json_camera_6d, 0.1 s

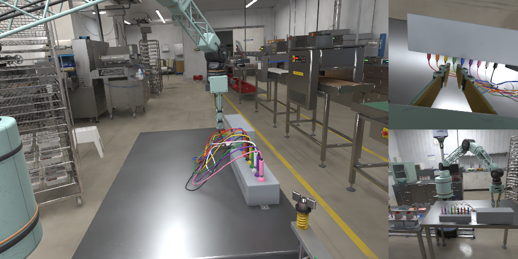R 127 -30 1373, 7 96 28, 4 28 -96, 22. Base. Camera 473, -6 -96 -27
{"arm": {"position": [0.127, -0.030, 1.373], "rotation": [0.997, -0.076, 0.018, 0.038, 0.281, -0.959], "gripper": 0.022}, "base": [0.000, 0.000, 0.000]}

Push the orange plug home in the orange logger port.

{"arm": {"position": [0.098, -0.066, 1.361], "rotation": [0.998, -0.068, 0.018, 0.036, 0.273, -0.961], "gripper": 0.022}, "base": [0.000, 0.000, 0.000]}
